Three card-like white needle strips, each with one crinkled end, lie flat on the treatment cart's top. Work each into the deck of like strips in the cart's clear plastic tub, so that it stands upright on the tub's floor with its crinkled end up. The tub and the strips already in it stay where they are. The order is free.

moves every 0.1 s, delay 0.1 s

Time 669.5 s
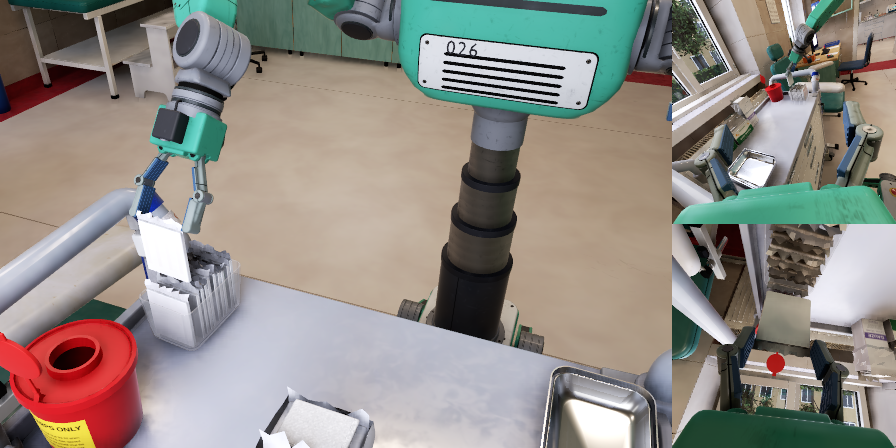C534 R451598399474579445590499456067e453517504 L610571404401507493493507600116e735574454

R499510502
R499512501
R500513501
R500516502
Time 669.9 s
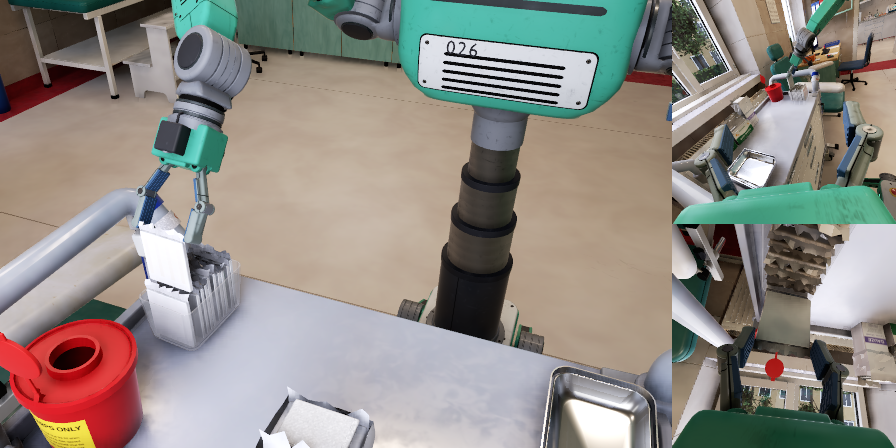C534 R451603399474579444590499457067e452518503 L610571404401507493493507600116e735574454

R500520502
R499524502
R499527501
R500525501
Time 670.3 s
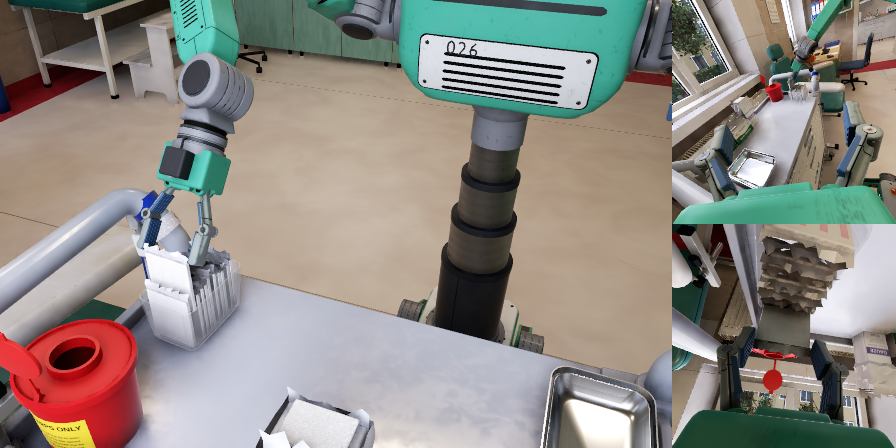C534 R451612399474579444590499457067e452522500 L610571404401507493493507600116e735574454

R500521502
R500513502
R500506502500500500510
R500502501500500500508
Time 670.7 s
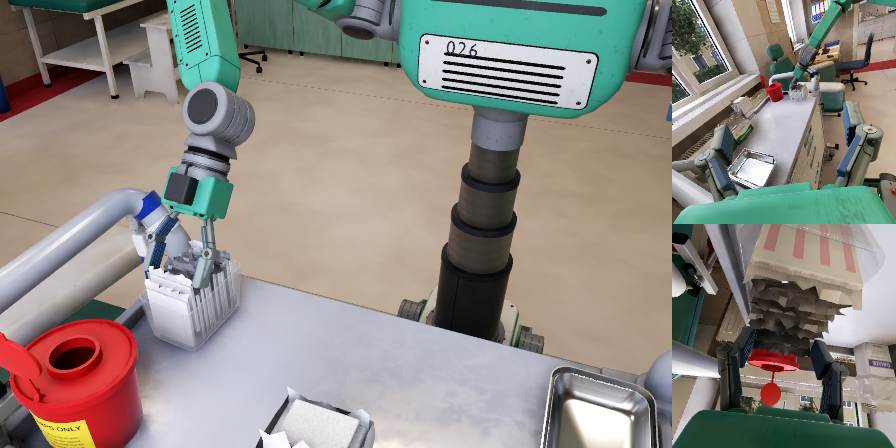C534 R451620399474579444590499457067e451526497 L610571404401507493493507600116e735574455

hold
hold
R499498502
hold
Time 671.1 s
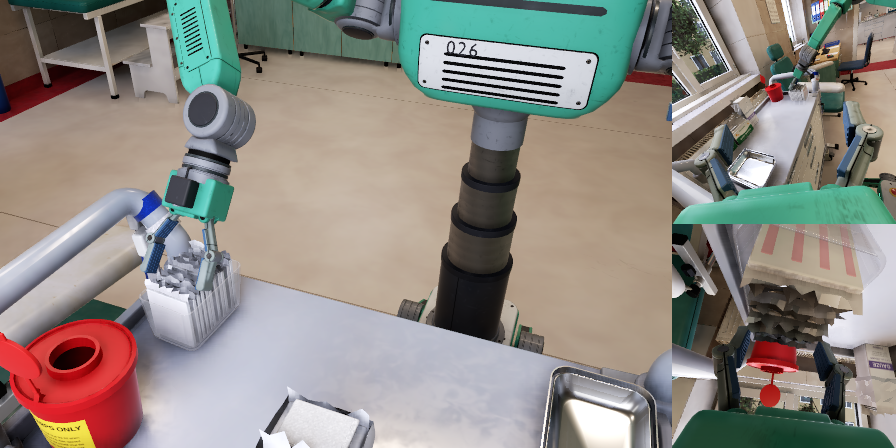C534 R451621399474579444590499457076e451527496 L610571404401507493493507600116e735574455

hold
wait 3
R500493502
R501486503
R503475508
